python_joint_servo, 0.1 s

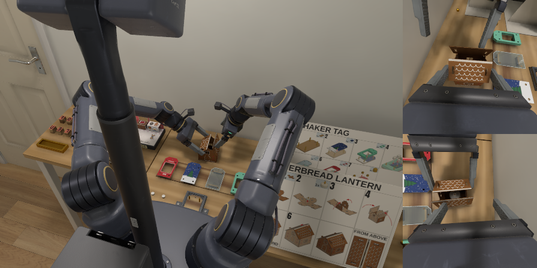R joints 1 64 14 73 -11 36 96, 609 -15 103, 14 45 -88, 98 5 18, 110. L joints 26 73 33 76 -3 39 -98, 569 46 65, 5 -77 -64, -100 -7 1, 95. Torso joints 573. Base. Camera -309 -215 974, 70 22 -68, 30 -95 0
right.servo_j([0.015, 1.115, 0.249, 1.268, -0.199, 0.626, 1.683])
right.gripper.move(0.110)
left.servo_j([0.462, 1.274, 0.580, 1.326, -0.048, 0.679, -1.717])
left.gripper.move(0.095)
torso.move(0.573)
base.move(0.000, 0.000, 0.000)

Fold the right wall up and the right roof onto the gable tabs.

right.servo_j([0.041, 1.187, 0.291, 1.166, -0.169, 0.730, 1.638])
left.servo_j([0.461, 1.275, 0.579, 1.326, -0.049, 0.678, -1.717])
left.gripper.move(0.094)
